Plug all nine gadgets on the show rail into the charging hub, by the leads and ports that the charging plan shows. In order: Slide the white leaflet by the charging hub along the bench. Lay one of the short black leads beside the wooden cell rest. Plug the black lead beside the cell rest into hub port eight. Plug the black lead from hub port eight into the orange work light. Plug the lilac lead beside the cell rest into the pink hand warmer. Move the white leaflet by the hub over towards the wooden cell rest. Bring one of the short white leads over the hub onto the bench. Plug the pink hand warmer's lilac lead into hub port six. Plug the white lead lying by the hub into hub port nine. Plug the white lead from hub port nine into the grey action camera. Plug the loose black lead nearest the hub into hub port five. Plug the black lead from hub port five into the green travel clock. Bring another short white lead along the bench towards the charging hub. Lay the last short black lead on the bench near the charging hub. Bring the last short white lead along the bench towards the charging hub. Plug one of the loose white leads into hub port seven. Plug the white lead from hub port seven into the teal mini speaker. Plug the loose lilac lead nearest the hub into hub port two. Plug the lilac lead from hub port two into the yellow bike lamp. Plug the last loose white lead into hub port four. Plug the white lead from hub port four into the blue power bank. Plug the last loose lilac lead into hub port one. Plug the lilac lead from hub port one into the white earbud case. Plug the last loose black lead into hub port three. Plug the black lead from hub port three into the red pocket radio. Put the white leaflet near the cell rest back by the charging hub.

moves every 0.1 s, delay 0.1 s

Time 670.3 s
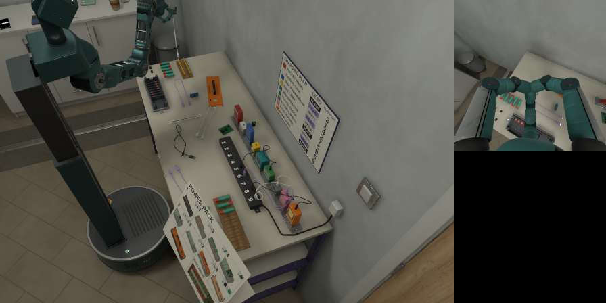C549 R428711669553564556542538417000t500495636i506504636m493504636e391735586

R479500508500497501500 B502500484
R480500507500497501500 B502500485
R481500507500497500500 B501500485
R481500508500497500500 B501500486
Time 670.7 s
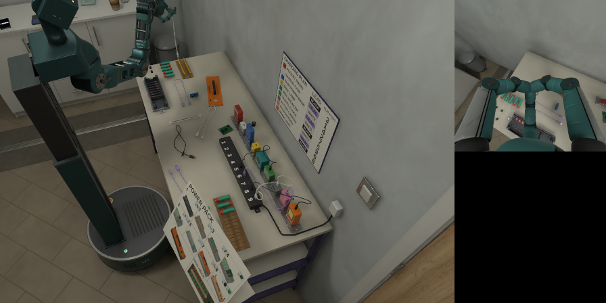C549 R427711669552564556542538418000t500495636i506504636m493504636e391735586

R481499507500497500500 B502500487
R483499506500497500500 B502500487
R484500506500497500500 B501500487
R485500506501497500500 B501500488
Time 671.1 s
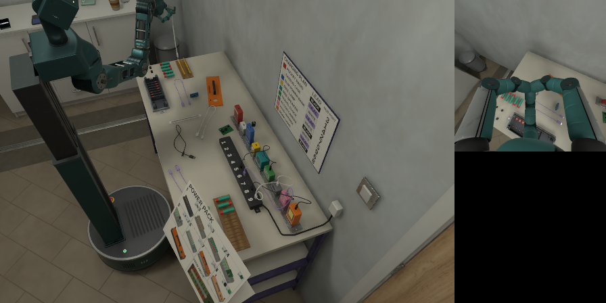C549 R426711669552564556542538418000t500495636i506504636m493504636e391735586

R485500506501497500500 B501500489
R485500506500498500500 B501500490
R486500505500498500500 B501500490
R486499505500498500500 B501500491
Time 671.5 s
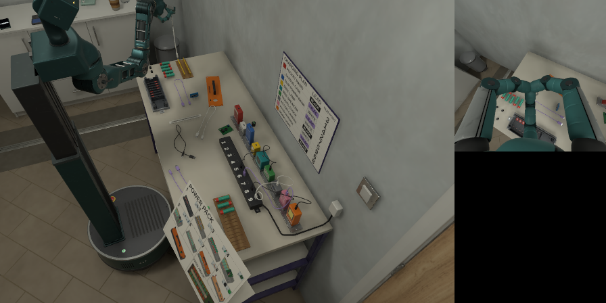C549 R426712670552564557542538418000t500495636i506504636m493504636e391735585

R488500505500498500500 B501500491
R489500504500498500500 B501500492
R490500504500498500500 B501500492
R489499504500498500500 B501500493
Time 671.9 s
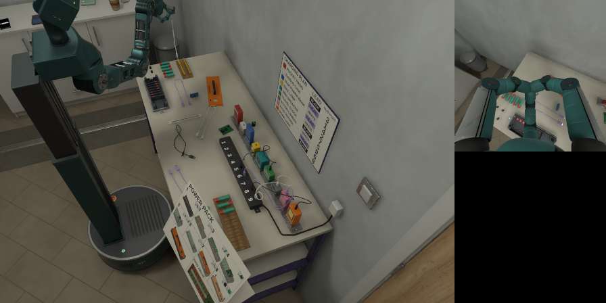C549 R425712670552564557543538418000t500495636i506504636m493504636e391735585

R490499504500498500500 B500500494
R491500503 B500500495
R493500503500499500500 B500500495
R493500502500499500500 B501500495
